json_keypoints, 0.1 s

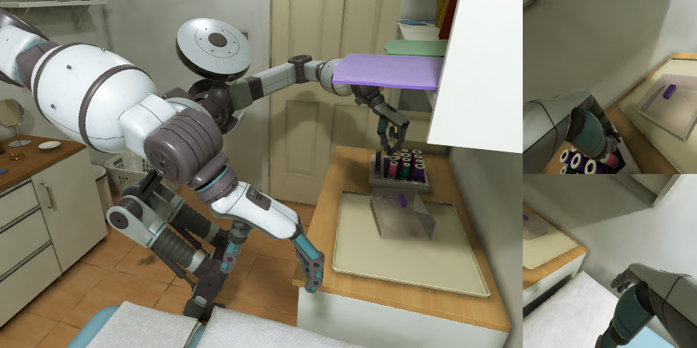R 472 -684 289, 0 0 -100, 100 0 0, 119, tips 21 -14 152, 30 130 154, 6 130 155. L 781 177 183, 6 -4 -100, -96 27 -6, 0, tips 21 -45 153, 25 -72 155, 9 -55 79. Base. Camera 551 -1133 701, -18 87 -45, 98 20 0
{"right": {"points": [471.4, -684.5, 409.5, 402.2, -684.3, 289.3, 541.2, -684.4, 289.6], "thumb": [21.3, -13.5, 151.9], "index": [30.0, 129.6, 153.6], "middle": [5.7, 130.3, 154.5]}, "left": {"points": [774.1, 180.8, 302.8, 771.2, 179.4, 182.4, 790.4, 173.9, 183.7], "thumb": [21.5, -44.6, 152.8], "index": [24.7, -72.3, 154.6], "middle": [8.9, -54.9, 78.8]}, "base": [0.0, 0.0, 0.000]}

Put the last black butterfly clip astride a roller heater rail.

{"right": {"points": [471.9, -684.4, 409.7, 402.6, -684.4, 289.6, 541.6, -684.6, 289.8]}, "left": {"points": [753.4, 213.7, 271.4, 750.8, 211.7, 151.1, 770.6, 209.7, 152.3], "thumb": [22.6, -55.1, 149.8], "index": [26.1, -62.3, 151.5], "middle": [8.9, -54.9, 78.6]}, "base": [0.0, 0.2, 0.000]}
